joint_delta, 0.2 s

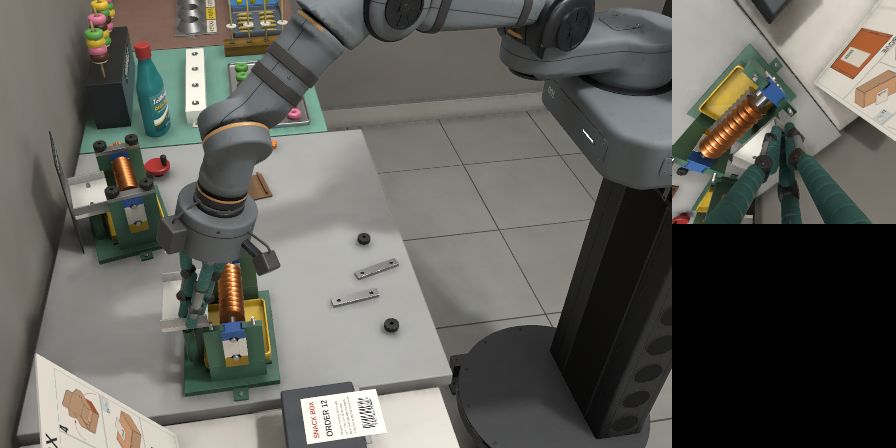R joints -5 -17 66 65 -20 38 19, 746 192 120, 30 1 -96, -1 100 1, 7. Torso joints 805. Base. Camera 649 866 821, -12 -76 -64, -99 16 0

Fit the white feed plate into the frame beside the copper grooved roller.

R500500506497506499495493
